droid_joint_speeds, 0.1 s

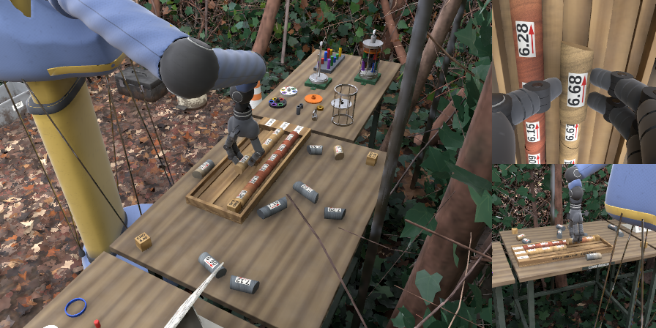R joints 76 47 -110 117 -67 -22 7, 562 -237 75, 0 0 -100, -87 49 0, 28, tips 0 -24 176, 15 26 178, -15 26 178. Torso joints 865. Base. Camera 606 -1409 953, -3 79 -61, 100 1 -4

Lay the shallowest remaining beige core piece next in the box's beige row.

[-0.02, -0.03, -0.01, -0.02, 0.01, -0.03, -0.02, 0.91, 0.000, 0.000, 0.000, 0.000, 0.000, 0.000, 0.000, 0.000, 0.000, -0.001, 0.000, 0.001, 0.01]
